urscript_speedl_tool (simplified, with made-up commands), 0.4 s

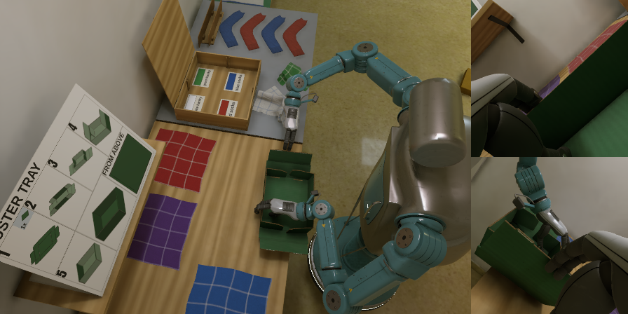R 207 1148 772, -7 95 -30, -21 -31 -93, 69, tips 15 5 125, 21 89 125, 4 89 125. L 113 1229 506, -48 87 8, 86 49 -14, 42, tips 16 -26 123, 20 -83 127, 4 -83 125. Base. Camera 1256, 0 85 52, 100 0 0

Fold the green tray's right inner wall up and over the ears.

right: speedl(in_tool([0.000, 0.000, 0.000, 0.00, 0.00, 0.00]), a=5)
right: rq_move(71)
right: set_thumb([0.000, 0.000, 0.000])
right: set_index([0.000, 0.000, 0.000])
right: set_middle([0.000, 0.000, 0.000])
left: speedl(in_tool([0.000, 0.000, 0.000, 0.00, 0.00, 0.00]), a=5)
left: rq_move(87)
left: set_thumb([-0.003, 0.064, 0.009])
left: set_index([0.003, -0.024, -0.002])
left: set_middle([0.000, -0.014, 0.002])
set_base([0.000, 0.000, 0.000])
